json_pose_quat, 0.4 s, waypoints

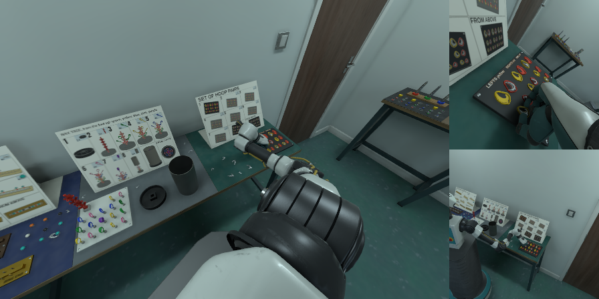R 305 -649 11, 0 0 -100, -29 -96 0, 5, tips 18 33 106, 18 63 107, 6 43 74, -10 41 65, -22 39 59. Base. Head -48 47. Camera 46 -66 664, 45 -51 -74, -75 -66 0
{"arm": {"position": [0.305, -0.649, 0.011], "rotation": [0.001, 0.989, -0.148, 0.001], "gripper": 0.005, "thumb": [0.018, 0.033, 0.106], "index": [0.018, 0.063, 0.107], "middle": [0.006, 0.043, 0.074], "ring": [-0.010, 0.041, 0.065], "little": [-0.022, 0.039, 0.059]}, "base": [0.000, 0.000, 0.000], "head": [-0.846, 0.819]}

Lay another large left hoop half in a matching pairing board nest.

{"arm": {"position": [0.305, -0.649, 0.019], "rotation": [0.001, 0.989, -0.145, -0.002], "gripper": 0.004, "index": [0.018, 0.061, 0.106], "middle": [0.007, 0.044, 0.074], "ring": [-0.010, 0.041, 0.066], "little": [-0.021, 0.039, 0.059]}, "base": [0.000, 0.000, -0.001]}
